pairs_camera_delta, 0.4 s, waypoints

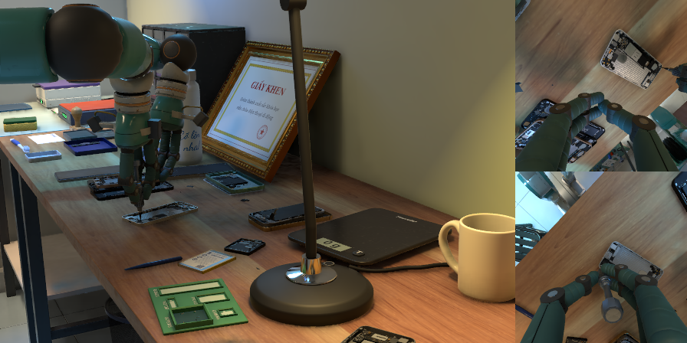R -207 37 1215, -1 94 33, 23 -32 92, 3, tips 0 -10 144, 12 8 146, -12 12 145. L -194 3 1367, -18 98 1, -34 -5 -94, 0, tips 0 4 145, 12 -4 146, -12 -5 146. Base. Camera 391, -2 -97 -25

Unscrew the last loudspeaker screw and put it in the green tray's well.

R: position x=+0 y=-3 z=-1 rotation rx=-0.2 ry=+0.0 rz=+0.1 grip=-3 thumb thumb_x=+0 thumb_y=+19 thumb_z=-10 index index_x=+0 index_y=-9 index_z=-4 middle middle_x=+0 middle_y=-20 middle_z=-10 | L: position x=+0 y=+0 z=+0 thumb thumb_x=+0 thumb_y=-2 thumb_z=-1 index index_x=+0 index_y=+1 index_z=-1 middle middle_x=+0 middle_y=+1 middle_z=+0 | base forward=+0 left=+0 turn_left=+0.0
